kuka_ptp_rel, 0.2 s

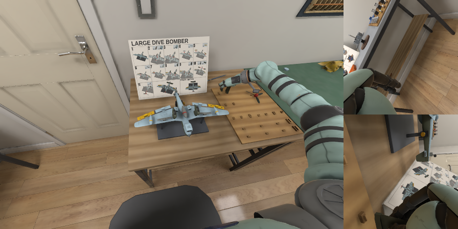R joints 53 65 -41 56 142 -69 -101, 630 -414 892, 61 0 -79, 0 100 0, 0, tips 13 32 104, 20 44 105, 6 42 105. L joints -67 67 50 138 80 -109 129, 147 555 904, -21 -1 -98, -15 -99 4, 81, tips 13 10 103, 18 -89 104, 3 -90 105. Torso joints 224. Base. Camera 147 -15 1339, 59 -13 -80, -18 -98 3

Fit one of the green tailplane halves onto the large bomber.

R: PTP_REL {A1 1.89, A2 2.59, A3 -2.84, A4 2.48, A5 1.86, A6 0.94, A7 1.39}
L: PTP_REL {A1 -0.13, A2 -0.22, A3 0.40, A4 0.10, A5 0.18, A6 -0.03, A7 -0.20}
SET_torso({t1 -1.2})
